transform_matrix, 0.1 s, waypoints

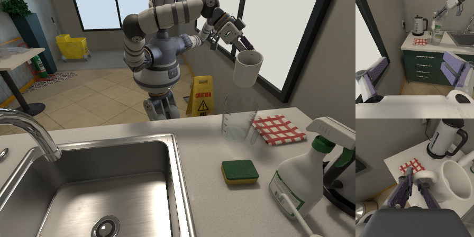R 571 -176 1177, 75 10 -65, 19 -98 6, 10. L 299 244 1151, 78 -58 -25, -60 -80 0, 120. Camera 728 -826 1376, -48 64 -60, 80 59 -1
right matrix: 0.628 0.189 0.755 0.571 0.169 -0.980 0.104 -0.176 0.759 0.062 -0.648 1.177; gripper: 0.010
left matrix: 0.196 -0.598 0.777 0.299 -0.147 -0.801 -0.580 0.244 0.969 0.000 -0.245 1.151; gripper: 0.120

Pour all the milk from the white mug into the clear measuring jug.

right matrix: 0.673 0.045 0.738 0.587 -0.036 -0.995 0.093 -0.126 0.739 -0.089 -0.668 1.157; gripper: 0.000
left matrix: 0.196 -0.600 0.776 0.298 -0.147 -0.800 -0.581 0.244 0.970 0.000 -0.244 1.151
